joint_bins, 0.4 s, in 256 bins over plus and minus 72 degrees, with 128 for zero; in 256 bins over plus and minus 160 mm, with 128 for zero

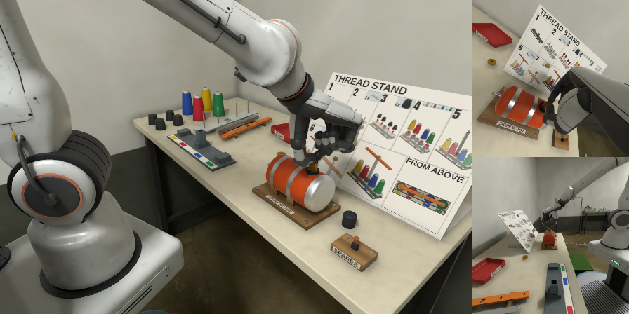R joints 45 -13 135 29 23 -52, 441 -282 132, 8 -4 -100, 88 -46 9, 0, tips 24 53 154, 26 77 156, 9 61 96, -14 57 86, -29 56 77. Torso joints 392. Base. Camera -114 -430 431, 75 48 -46, 54 -84 -1

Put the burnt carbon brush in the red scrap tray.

128 127 128 127 129 129 0 128 128 128 128 128 128 128 129 124 127 129 125 127 129 125 128 128 128 128
